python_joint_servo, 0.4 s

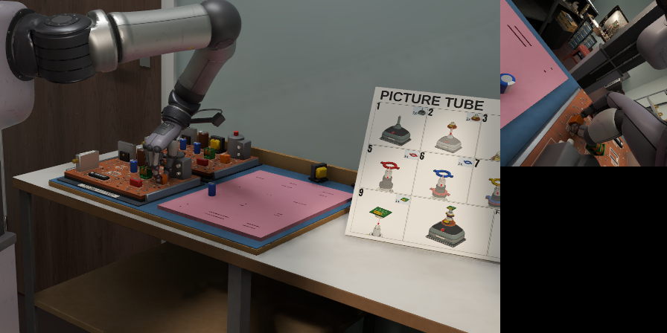R joints 104 45 44 93 134 78 45, 382 -188 47, -2 2 -100, -94 34 2, 2, tips 13 29 104, 13 50 105, 6 37 53, -9 36 47. Torso joints 743. Base. Camera -1088 -855 550, 91 29 -28, 31 -95 3
arm.servo_j([1.820, 0.789, 0.765, 1.615, 2.337, 1.362, 0.790])
arm.gripper.move(0.002)
arm.move_thumb(0.013, 0.029, 0.104)
arm.move_index(0.013, 0.050, 0.105)
arm.move_middle(0.006, 0.037, 0.053)
arm.move_ring(-0.009, 0.036, 0.047)
torso.move(0.743)
base.move(0.000, 0.000, 0.000)

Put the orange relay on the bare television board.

arm.servo_j([1.786, 0.775, 0.761, 1.592, 2.333, 1.343, 0.773])
arm.gripper.move(0.000)
arm.move_thumb(0.018, 0.065, 0.082)
arm.move_index(0.021, 0.014, 0.081)
arm.move_middle(0.006, 0.038, 0.053)
arm.move_ring(-0.009, 0.036, 0.046)
torso.move(0.742)
